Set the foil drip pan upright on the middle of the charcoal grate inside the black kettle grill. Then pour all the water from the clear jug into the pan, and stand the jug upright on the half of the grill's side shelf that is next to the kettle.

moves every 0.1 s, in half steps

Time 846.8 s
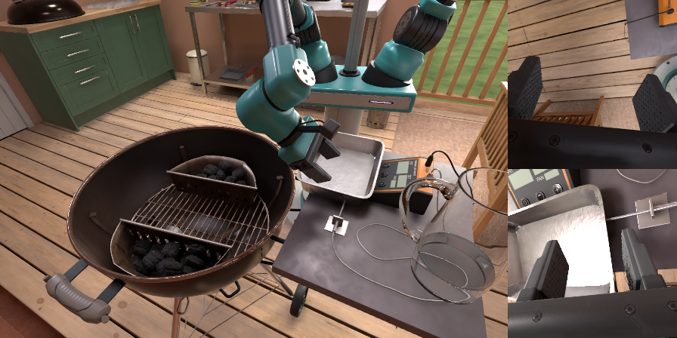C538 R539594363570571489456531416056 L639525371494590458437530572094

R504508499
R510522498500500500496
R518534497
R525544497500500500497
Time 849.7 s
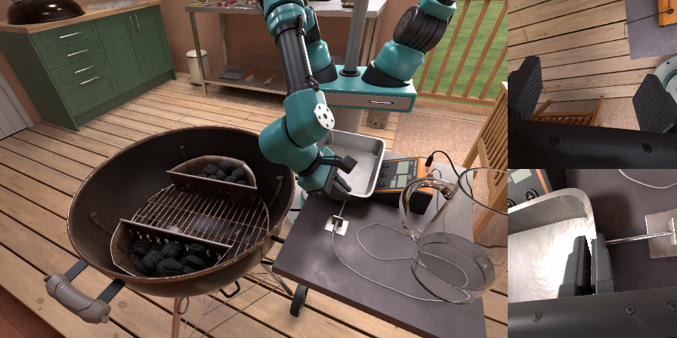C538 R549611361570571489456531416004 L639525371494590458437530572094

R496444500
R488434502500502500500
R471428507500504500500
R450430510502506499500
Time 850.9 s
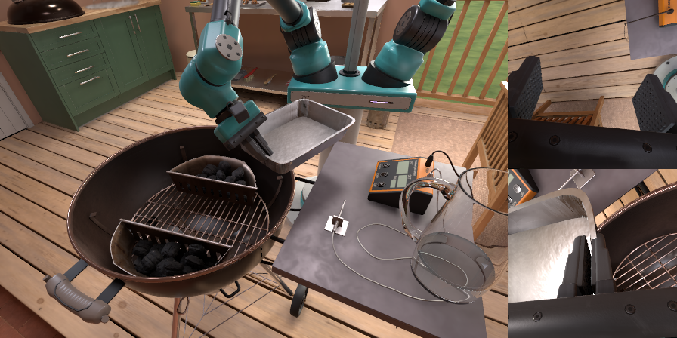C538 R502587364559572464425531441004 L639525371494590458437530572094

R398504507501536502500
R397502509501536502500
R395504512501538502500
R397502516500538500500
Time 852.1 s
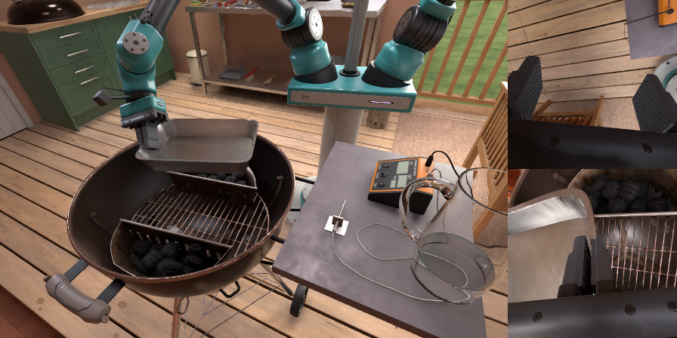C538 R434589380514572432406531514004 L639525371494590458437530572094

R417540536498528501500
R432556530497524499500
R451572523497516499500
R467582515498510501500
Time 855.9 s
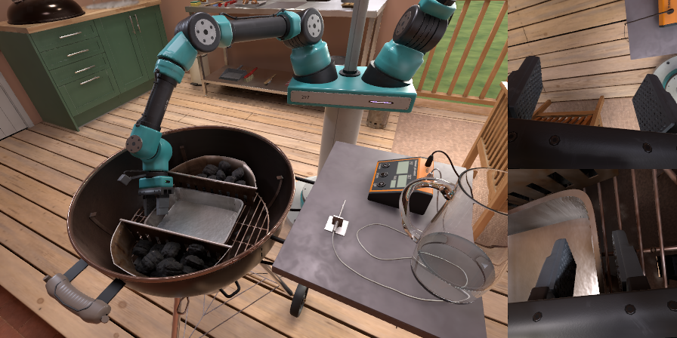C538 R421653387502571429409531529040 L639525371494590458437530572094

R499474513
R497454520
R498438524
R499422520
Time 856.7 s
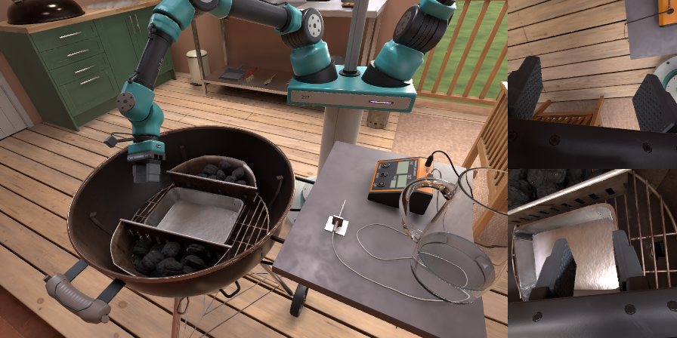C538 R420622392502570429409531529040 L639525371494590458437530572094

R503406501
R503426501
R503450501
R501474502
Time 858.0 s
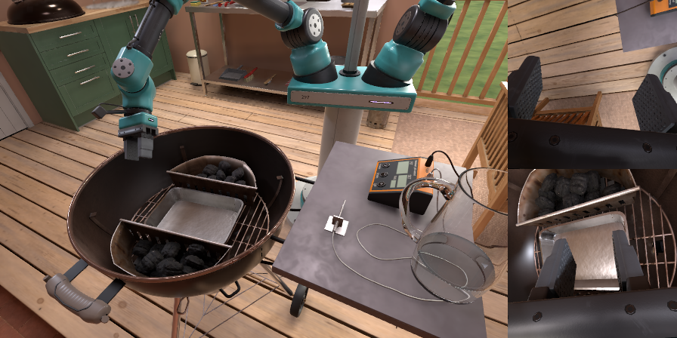C538 R420604393502571429409531529040 L637530379493592462440527576094

L477542579515510499500
L477542586516512498500
L480540587516510498500
L484538581514510497500
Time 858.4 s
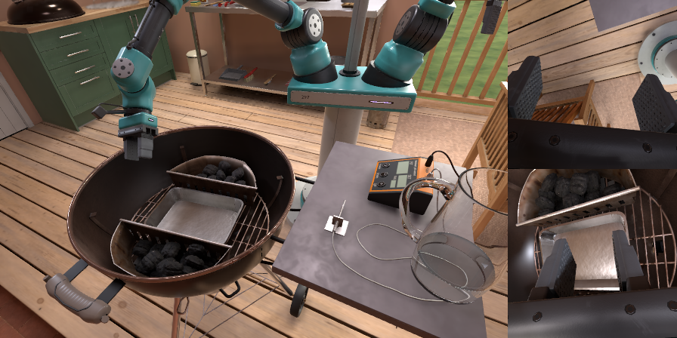C538 R420604393502571429409531529040 L632539397493596473447519583094

L488532571512508498500
L491524555510506498500
L494516534508504499500
L498508518
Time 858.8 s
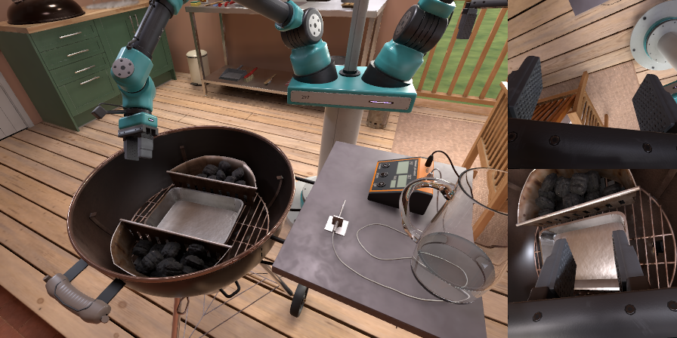C538 R420604393502571429409531529040 L629545409493598481451514586094

hold
L500500500
hold
L500500500
R505498492499502503500
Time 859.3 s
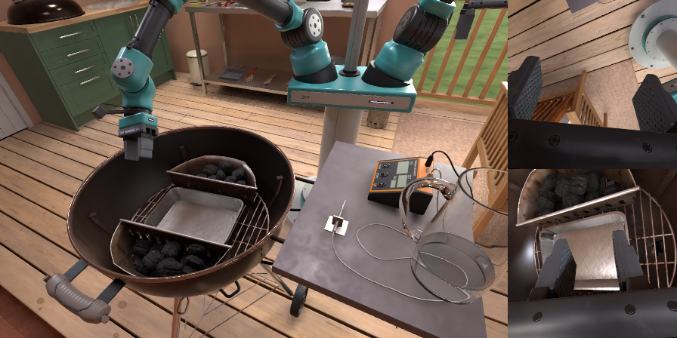C538 R420604393502571429409531529040 L629545410493598481451513586094

R513494478497502503500
R527488458495502504503
R540482438492504507500
R553476426490506508505
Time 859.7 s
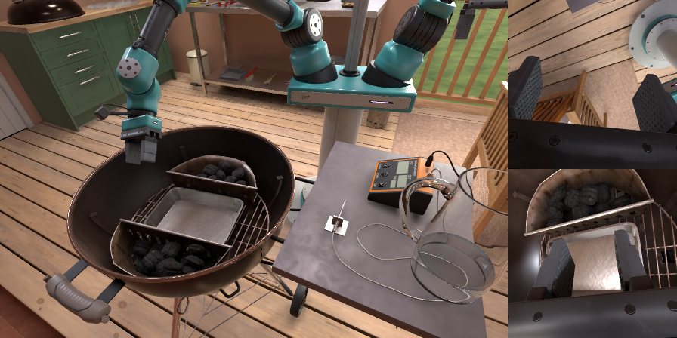C538 R426602384498568427409529530043 L629545410493598481451513586094

R560472422490506508500
R564470420490506508500
R565470424490508508500
R567470429490508508500
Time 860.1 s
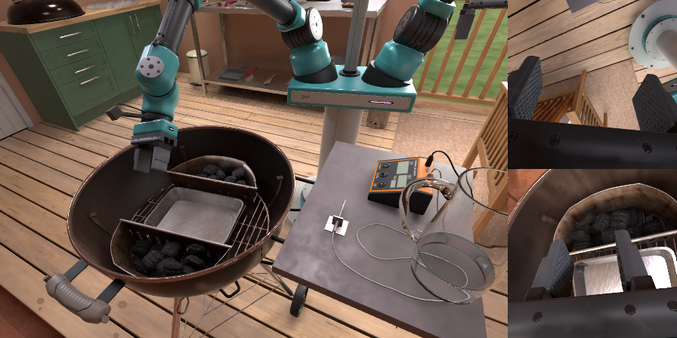C538 R440596367490562422409526532045 L629545410493598481451513586094

R572468430488508509500
R573466434489508506500
R574466435489508506500
R577464439489508506500
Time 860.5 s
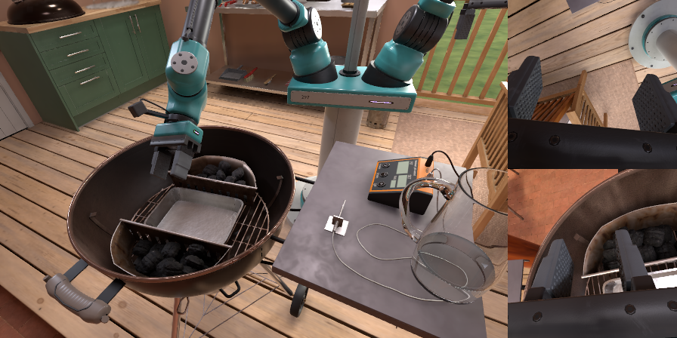C538 R456588352482555418410523536045 L629545410493598481451513586094

R579464444489508506500
R583462449489508506500
R587464452489508506500
R590464455489508506500
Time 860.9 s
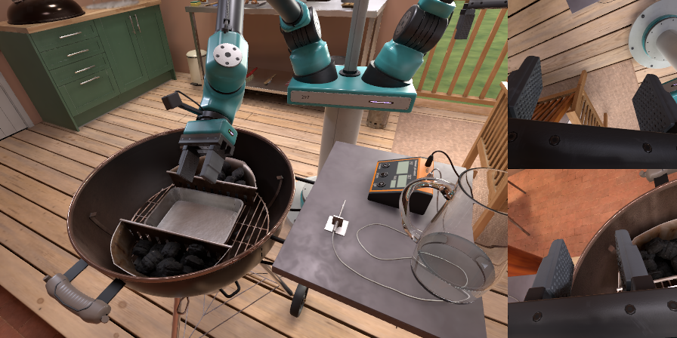C538 R474581341474547416411522540045 L629545410493598481451513586094

R590466461489508506500
R593466469491508505500
R595468474493510505500
R597470478493510505500
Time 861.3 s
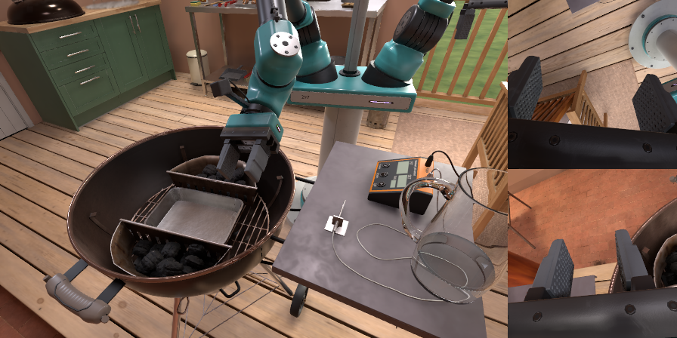C538 R494573334467541415413521544045 L629545410493598481451513586094

R600472481493508505500
R600476488493508505500
R600480492495510504500
R602484498495510504500
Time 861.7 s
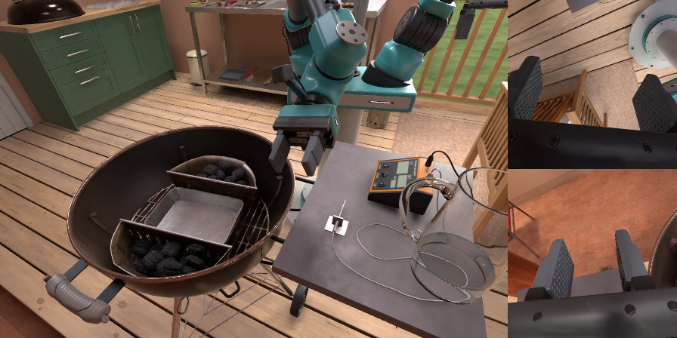C538 R516568331459536416416521549045 L629545410493598481451513586094

R602488504496510506500
R604494510498510505500
R601498513500510504500
R601504517500510506500
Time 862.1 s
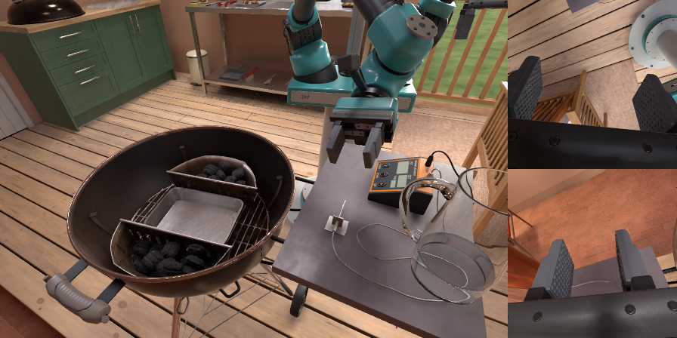C538 R539566333452532419419518555045 L629545410493598481451513586094

R600508522500510506500
R598514527500510506500
R596520532501510508500
R589530530503510507500
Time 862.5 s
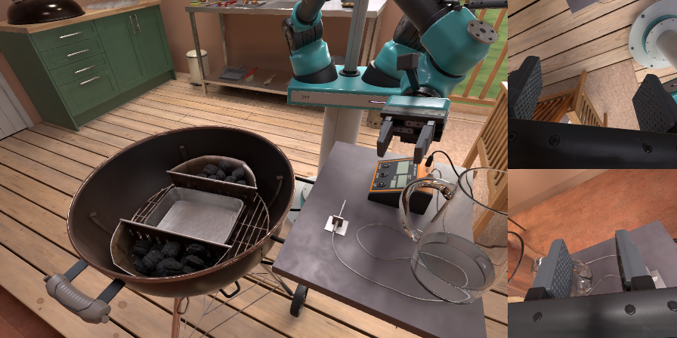C538 R560569339444530423422514561045 L629545410493598481451513586094

R585542527504510509500
R559552510504510509500
R517560483503506507500
R488552468
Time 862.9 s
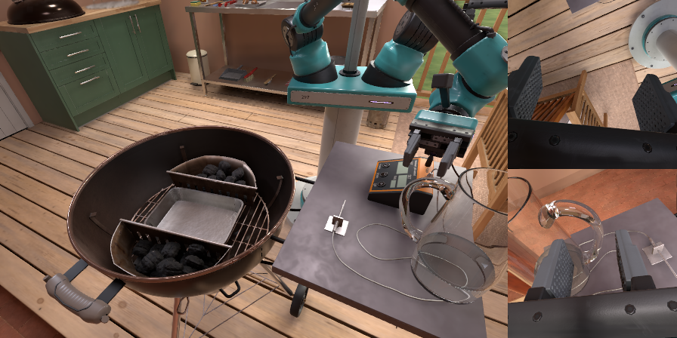C538 R572580341437528427426507567045 L629545410493598481451513586094

R482532475
R489514487500500500500
hold
hold
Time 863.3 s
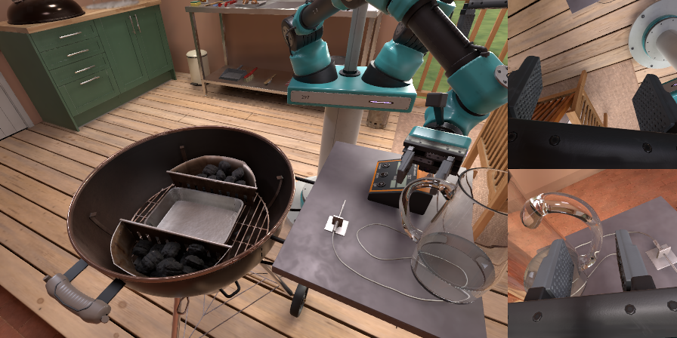C538 R570584337437528427426507567045 L629545410493598481451513586094

R500500500
hold
R496502495
R489508487
R482510481
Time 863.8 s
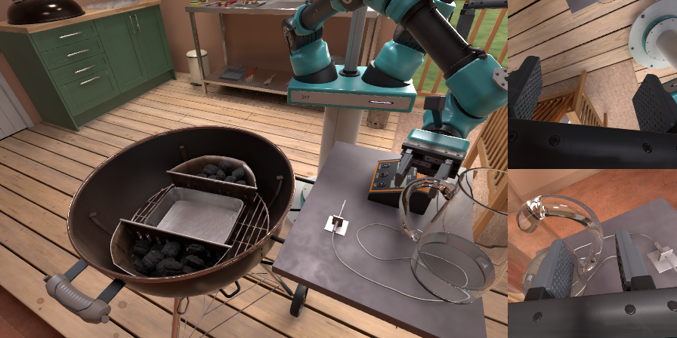C538 R568586336437528428426507567045 L629545410493598481451513586094

R481510477
R481508477
R479510478
R481510477
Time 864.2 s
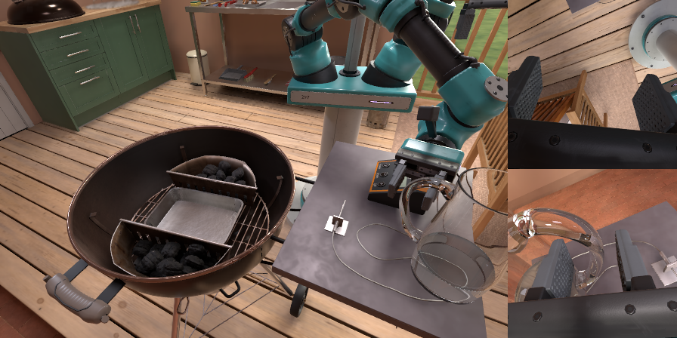C538 R564588331437528428426507567045 L629545410493598481451513586094

R481510479
R485506482
R485504484
R490504491
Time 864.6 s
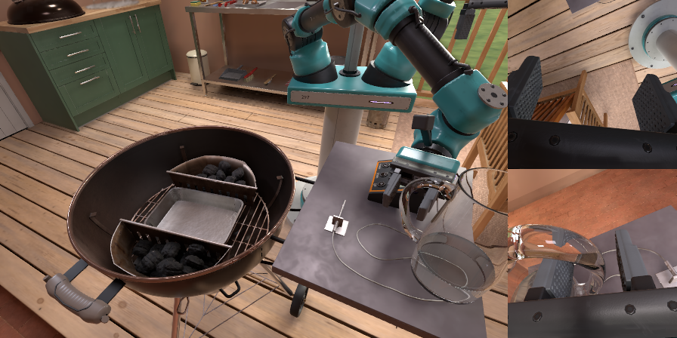C538 R560589327437528428426507567045 L629545410493598481451513586094

hold
hold
R502500499500500500460
R500500500500500500460
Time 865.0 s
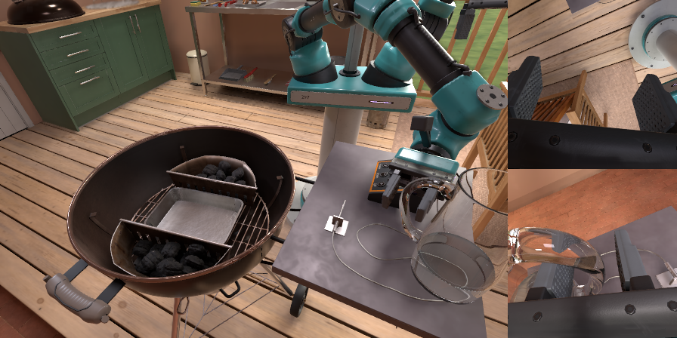C538 R560589327437528427426507567039 L629545410493598481451513586094

R500500500500500500460
R500500500500500500465
hold
hold
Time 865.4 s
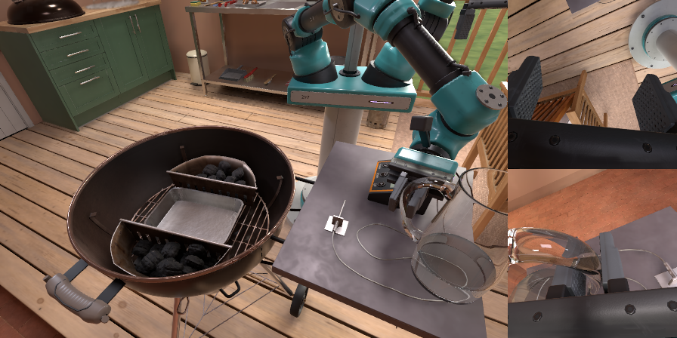C538 R560589327437528428426506567018 L629545410493598481451513586094

hold
R501500497 L500500500
hold
hold
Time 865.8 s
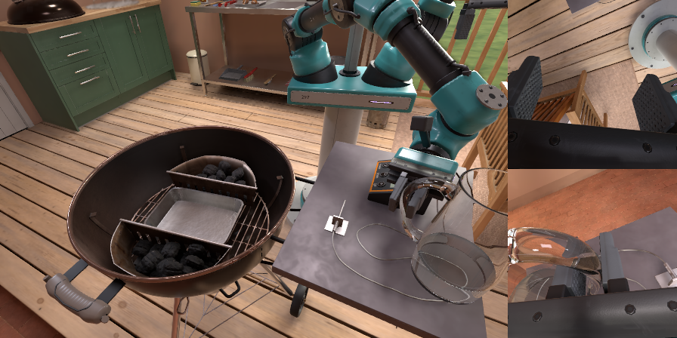C538 R560589327437528428426506567018 L629545410493598481451513586094

R502500499
R502498499497500499500
R502492499494500496500
R503482497492500490500
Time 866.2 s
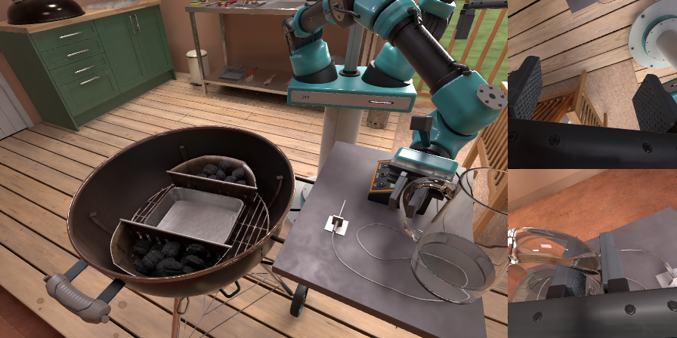C538 R560589327437528427426507567018 L629545410493598481451513586094

R503466497489500489500
R499450498489500489500
R498436501
R494426502
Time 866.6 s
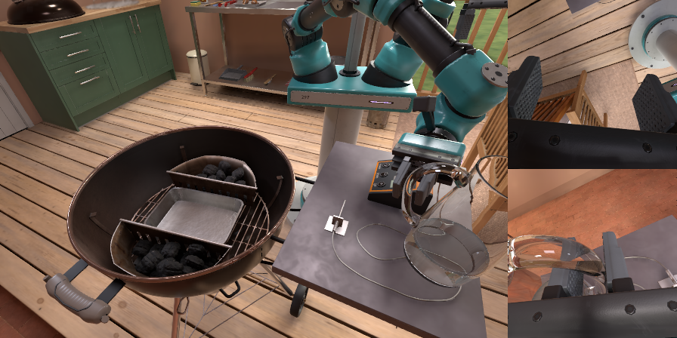C538 R560579327438527426426511566023 L629545410493598481451513586094

R484418508
R467418515
R445424525499498496500
R427436534500498500500
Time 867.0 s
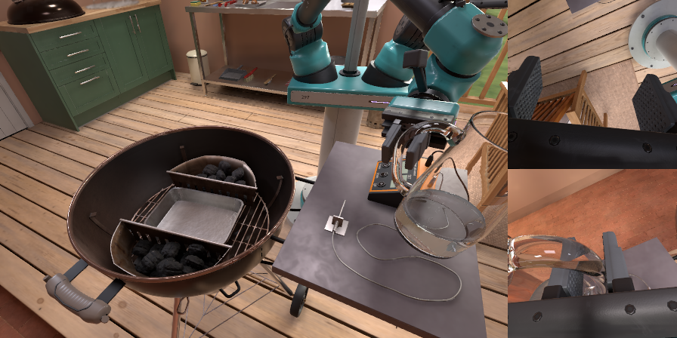C538 R551563331438527426425510566023 L629545410493598481451513586094

R415446536501498502500
R411456532499498503500
R402466522496500501500
R399476515494500502500
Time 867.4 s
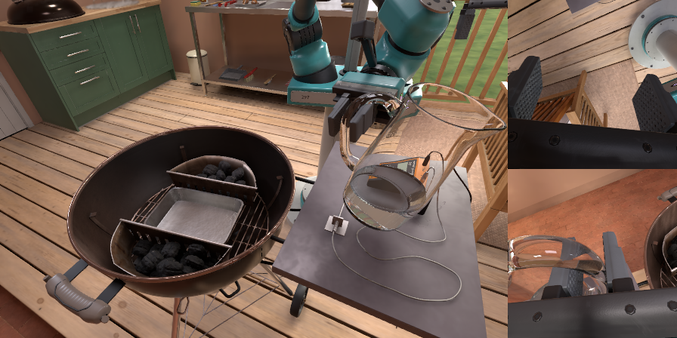C538 R530555337438525426424505565023 L629545410493598481451513586094

R395482512494500502500
R395486512494500500500
R396488514493500498500
R397490516494498500500
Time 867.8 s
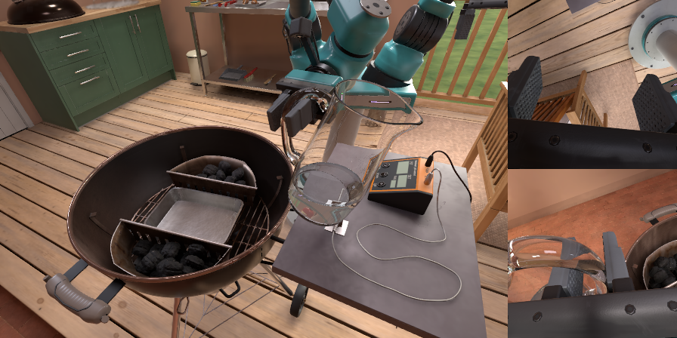C538 R507553339438520425423503564023 L629545410493598481451513586094

R396488518494498502500
R398490524496498501500
R397490528496498501500
R398492530496498501500
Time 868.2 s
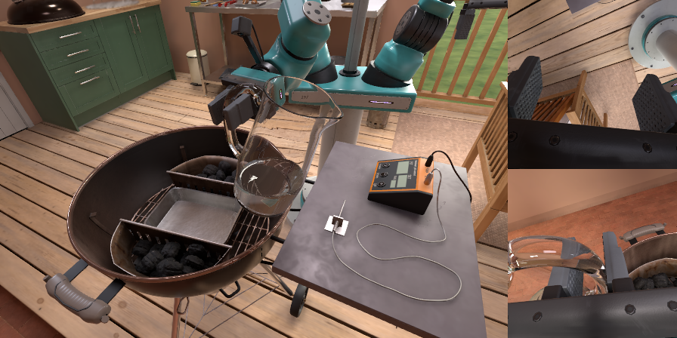C538 R484552344438516423422500563023 L629545410493598481451513586094

R401492533499498503500
R402492540498500501500
R405492543498498501500
R406496544500498500500
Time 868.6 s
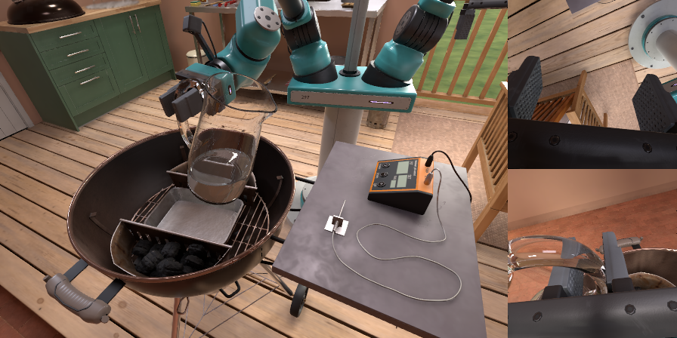C538 R462551353439514422421495561023 L629545410493598481451513586094

R405496549501498502500
R409496552503498501500
R411496558502498499500
R414498561502498499500
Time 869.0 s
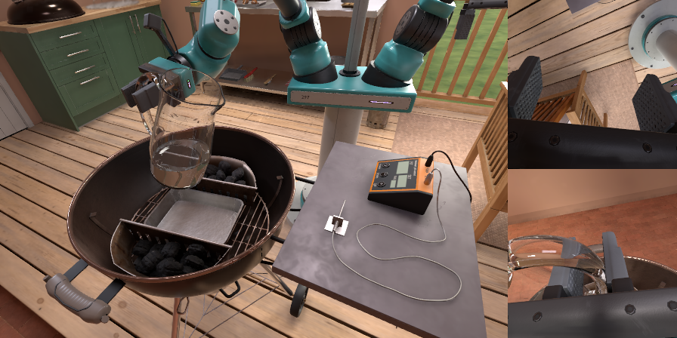C538 R442551365440514421420490559022 L629545410493598481451513586094

R415500564504498500500
R420498565506498500500
R421500569506498500500
R423500574506498500500
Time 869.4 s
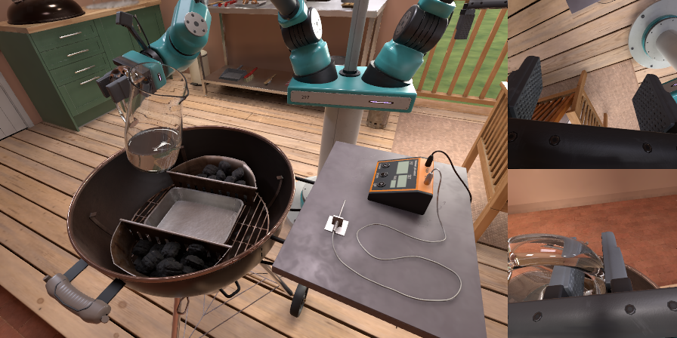C538 R424552379441517421419484557021 L629545410493598481451513586094

R427504577508498499500
R430504580510498498500
R435508582511498500500
R440516583512498504500
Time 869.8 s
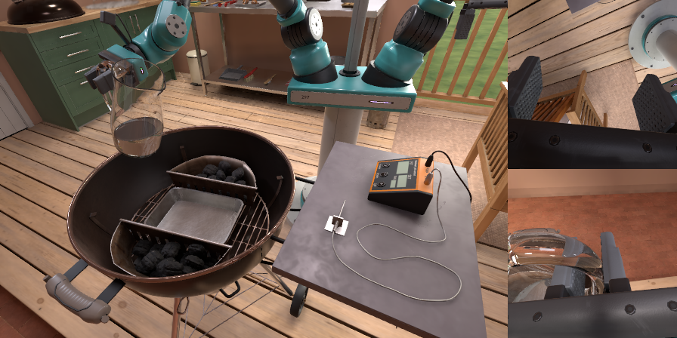C538 R409554397442522422419475553019 L629545410493598481451513586094

R453532567517498511500
R468550551519500516500
R487560528518500519500
R501560508514500520500
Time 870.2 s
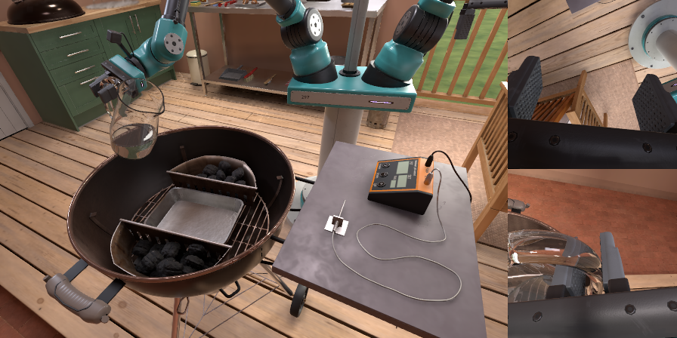C538 R403566406439524425424456548018 L629545410493598481451513586094

R510558498515500522500
R515558494515500522500
R515554494515502522500
R514548497513502518500
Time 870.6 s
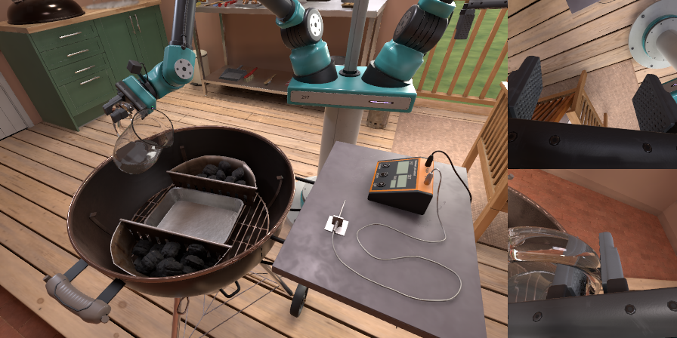C538 R406579405434521428435436541017 L629545410493598481451513586094

R513532499509500512500
R508518499506500504500
R504504500
hold
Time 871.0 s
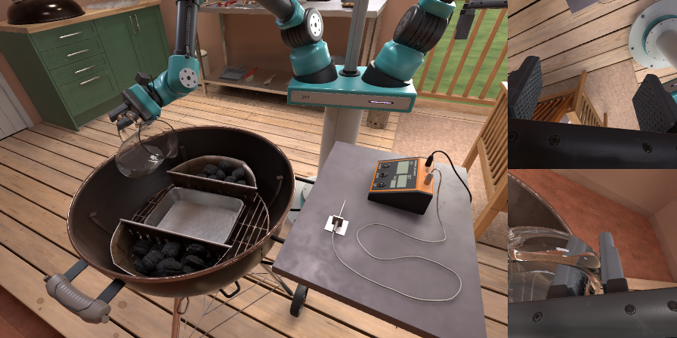C538 R407583405433521429438432539017 L629545410493598481451513586094

R500496500500500500500
R500496500
R500496500500500500500
R503496501500500500500
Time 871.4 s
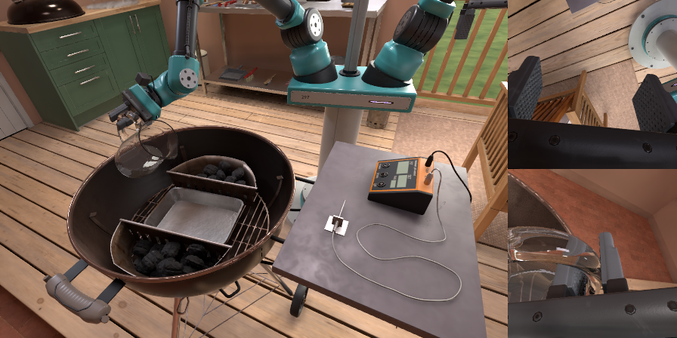C538 R407583405433520429439431538017 L629545410493598481451513586094

R506502498502500506500
R509508495504502511500
R512514493506504515500
R516514492506502517500
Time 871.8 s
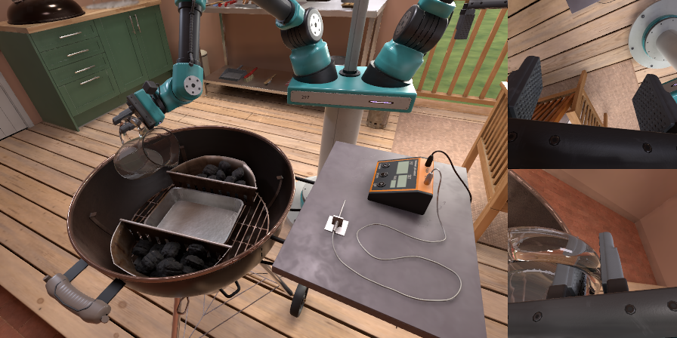C538 R409586404429515431448423536017 L629545410493598481451513586094

R516512492508502516500
R516510492508502514500
R514504492507500512500
R514506492509500512500
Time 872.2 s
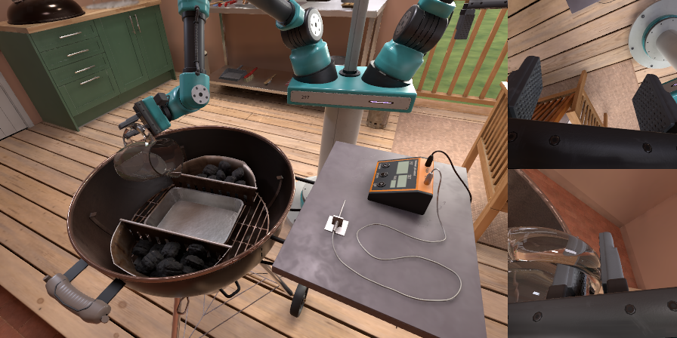C538 R412589402427512432457415532017 L629545410493598481451513586094

R512502493509500512500
R512500491506500511500
R511498494505500509500
R511500494505500509500
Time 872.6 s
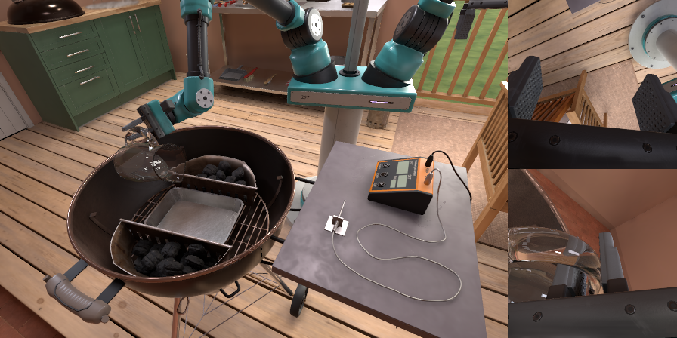C538 R414590401426510433464411527017 L629545410493598481451513586094

R509498495505500509500
R509498495505500507500
R507496495503500507500
R507498495503500507500
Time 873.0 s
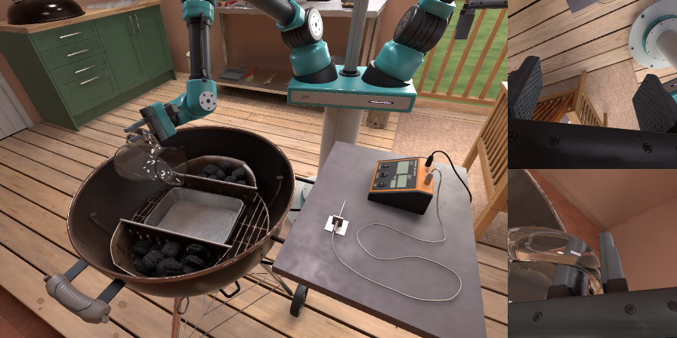C538 R416590400426507433469408525017 L629545410493598481451513586094

R507498497505500507500
R507496497505500507500
R507496495505500507500
R507496495505500507500
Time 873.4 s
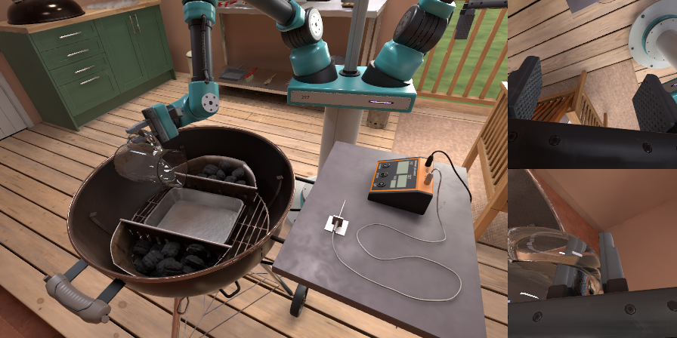C538 R417591399426506434473406522017 L629545410493598481451513586094

R507496497505500507500
R507498497505500507500
R507498495505500507500
R507496495505498507500
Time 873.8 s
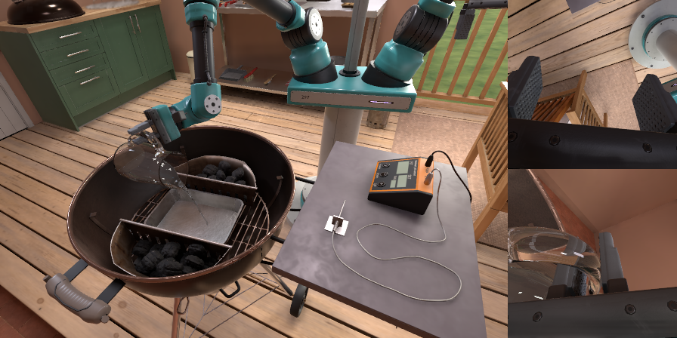C538 R419591398425505434476405519017 L629545410493598481451513586094

R509496495505498509500
R509498495505500509500
R509498495503500507500
R507496495503500507500
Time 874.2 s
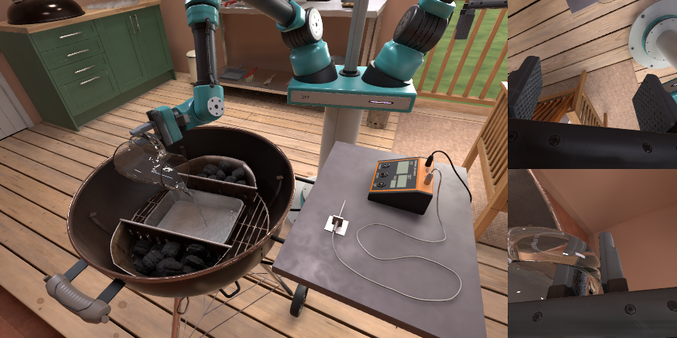C538 R421591397426503433481403517017 L629545410493598481451513586094

R507496495505500507500
R507496495505500507500
R507498497505500507500
R509498496505500509500
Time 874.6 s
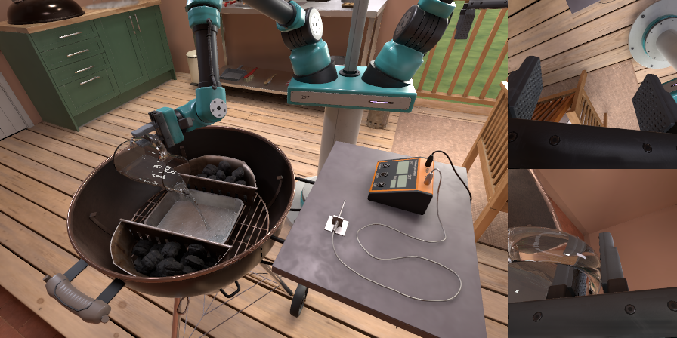C538 R422591396425502433485402514017 L629545410493598481451513586094

R509496495505500509500
R509496495505500507500
R509498495505500507500
R509498495505500509500
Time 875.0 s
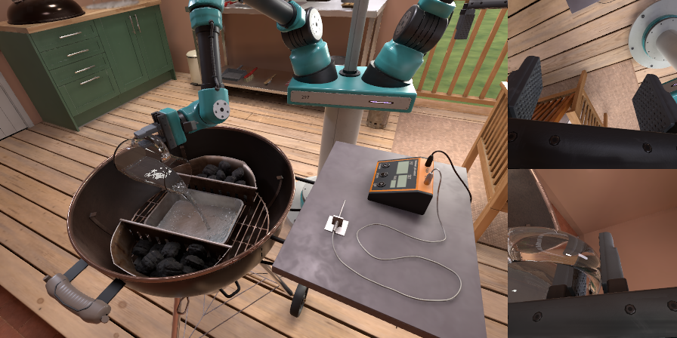C538 R424592395425501434489401511017 L629545410493598481451513586094

R507498495505500509500
R507496495505500507500
R509496495505500507500
R509496495505500509500
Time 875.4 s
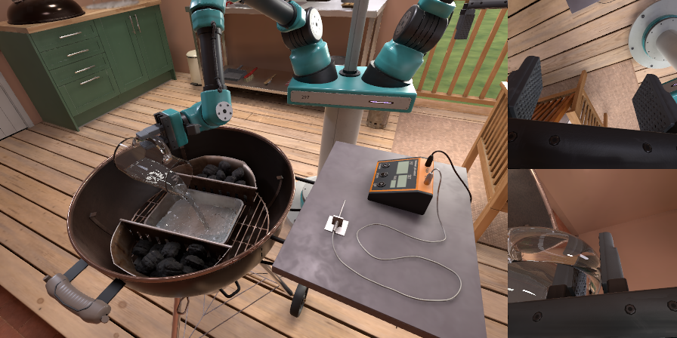C538 R426592394425499434494401508017 L629545410493598481451513586094

R509498495505500509500
R509496495503500507500
R509496495503500507500
R509496495505500509500
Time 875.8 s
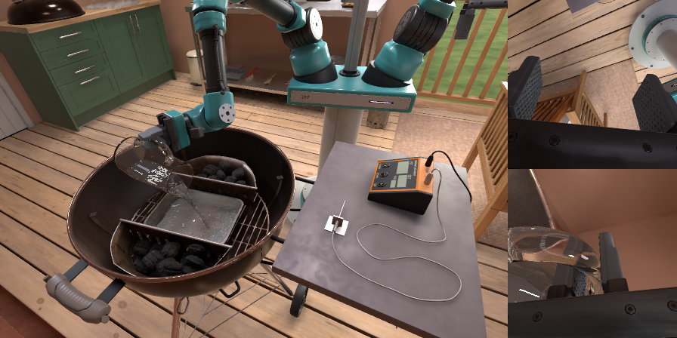C538 R428592392425497434498400506017 L629545410493598481451513586094

R509496495505500509500
R509496495505500507500
R511498494505500509500
R512496491506500511500
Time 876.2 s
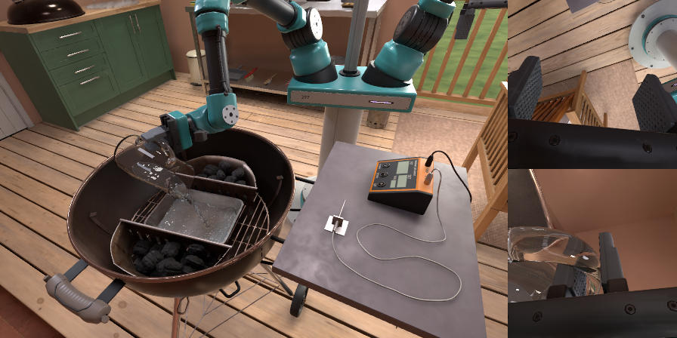C538 R430592391425496434503400503017 L629545410493598481451513586094

R514496491506500511500
R515494490509500512500
R517494489509500514500
R517492489507500512500
